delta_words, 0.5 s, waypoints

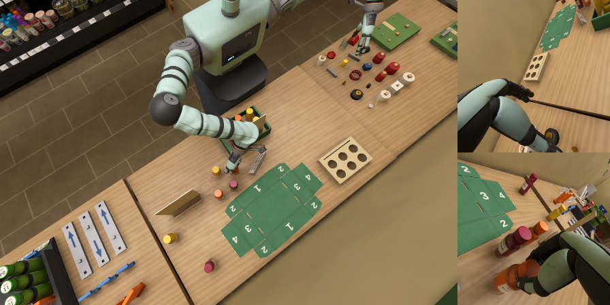R -28 845 218, 1 100 0, -64 1 -77, 23, tips 13 19 105, 17 55 106, 3 55 105. L 501 714 720, 0 100 -1, -1 1 100, 81, tips 13 10 103, 18 -89 104, 3 -90 105. Base. Camera 956, -6 95 32, 100 6 0

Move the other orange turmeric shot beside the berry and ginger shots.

R left 1 down 16 away 1 tipaway 0 close 15t500518495i499489497m500494498 L away 1 B500500500
